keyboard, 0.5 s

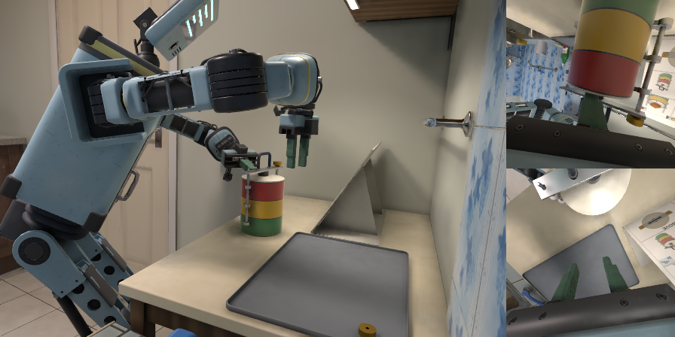R 118 120 872, -1 100 -1, 66 1 75, 41. L 4 169 1022, 43 23 -87, 90 0 44, 0. Base. Camera 346, 1 16 99, 100 -4 0

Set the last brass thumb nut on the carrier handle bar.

R> d21 f47 s102 q2
